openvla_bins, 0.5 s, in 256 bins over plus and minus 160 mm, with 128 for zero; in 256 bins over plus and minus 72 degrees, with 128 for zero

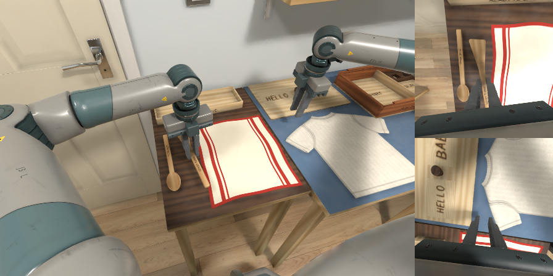R 329 -101 791, 0 62 78, 24 76 -61, 26. L -49 48 690, 3 68 74, 92 -30 24, 16. Base. Camera 598, -2 -68 -73

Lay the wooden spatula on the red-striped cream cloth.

128 128 128 128 128 128 51 179 101 147 127 89 86 0 128 128 128
